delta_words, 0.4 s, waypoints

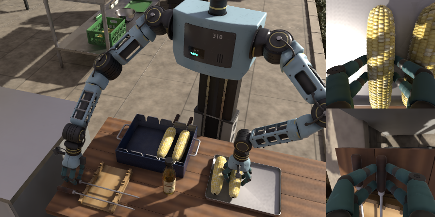R -380 1033 798, -15 96 -24, 28 28 92, 11, tips 18 -12 130, 19 15 131, -19 15 131, -19 -13 131. L 295 1041 804, 0 100 0, -96 0 29, 39, tips 19 27 130, 19 -28 130, -19 -28 131, -19 28 131. Base. Camera 1068, 0 64 77, 100 1 0

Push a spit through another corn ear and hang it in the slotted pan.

R right 3 up 65 away 8 tipaway 0 close 11t500525485i500460471m500460471r500540471 L left 3 up 68 away 1 ccw 1 close 15t500493499i500513497m500513497r500487497 B500500500
